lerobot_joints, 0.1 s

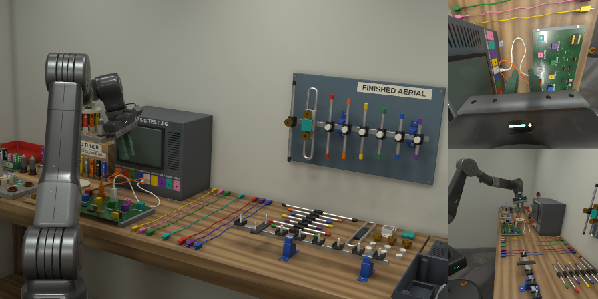R joints -80 39 58 -14 79 -55, 277 572 174, 25 3 -97, -65 -74 -19, 21. Torso joints 320. Base. Camera 99 -1245 644, 26 94 -24, 97 -25 4
{"j1.pos": -80.2, "j2.pos": 38.8, "j3.pos": 58.0, "j4.pos": -14.0, "j5.pos": 79.2, "j6.pos": -55.3, "grip.pos": 19, "t1.pos": 319.8, "forward.pos": 0.0, "left.pos": 0.0, "turn_left.pos": 0.0}

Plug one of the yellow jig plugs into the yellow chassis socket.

{"j1.pos": -77.1, "j2.pos": 39.0, "j3.pos": 56.9, "j4.pos": -8.7, "j5.pos": 87.2, "j6.pos": -39.2, "grip.pos": 19, "t1.pos": 319.8, "forward.pos": 0.0, "left.pos": -0.1, "turn_left.pos": 0.0}
